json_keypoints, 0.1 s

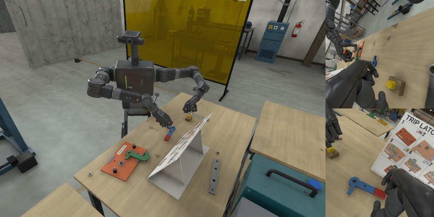R 391 202 91, -19 11 -98, 53 85 0, 26, tips 16 18 107, 16 76 107, 6 43 75, -10 40 66, -21 39 60. L 235 423 69, 30 7 -95, -25 97 0, 23, tips 16 -21 106, 17 -73 108, 6 -44 74, -10 -40 66, -21 -39 59. Base. Camera 1277 63 818, -82 11 -56, 10 99 6
{"right": {"points": [413.7, 187.9, 208.0, 379.3, 182.1, 90.9, 403.6, 221.2, 90.9], "thumb": [16.4, 18.5, 107.0], "index": [16.5, 75.6, 107.4], "middle": [6.3, 43.3, 74.6], "ring": [-9.9, 39.8, 66.3], "little": [-21.3, 38.9, 60.1]}, "left": {"points": [198.5, 414.3, 182.9, 229.6, 443.8, 68.7, 240.1, 402.2, 68.9], "thumb": [16.1, -20.5, 106.1], "index": [16.8, -73.3, 107.7], "middle": [6.4, -43.6, 73.9], "ring": [-9.8, -39.9, 66.1], "little": [-21.0, -39.4, 59.5]}, "base": [0.0, 0.0, 0.000]}

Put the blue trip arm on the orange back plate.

{"right": {"points": [414.1, 202.3, 194.8, 378.2, 197.7, 78.3, 400.9, 235.6, 78.2], "thumb": [16.7, 18.7, 106.7], "index": [16.8, 74.0, 107.6], "middle": [6.3, 43.3, 74.5], "ring": [-9.9, 39.6, 65.9], "little": [-21.3, 38.9, 59.1]}, "left": {"points": [198.4, 414.1, 182.8, 229.6, 443.7, 68.8, 240.2, 401.9, 68.9], "thumb": [15.9, -20.5, 106.5], "index": [16.1, -73.2, 108.5], "middle": [6.4, -43.7, 73.8], "ring": [-9.9, -40.1, 65.3], "little": [-21.1, -39.3, 59.2]}, "base": [0.0, 0.1, 0.000]}
